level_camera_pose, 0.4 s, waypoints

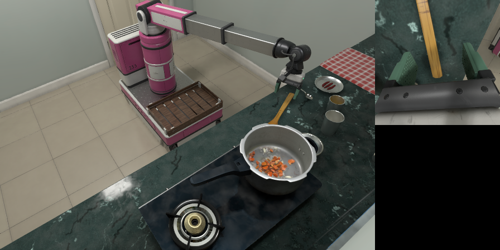R 408 830 938, -17 96 -24, -83 0 56, 78. Camera 1709, -4 74 67, 100 6 0
R602707484483596476417500556078

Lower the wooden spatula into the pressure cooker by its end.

R611712491481594472417500557078
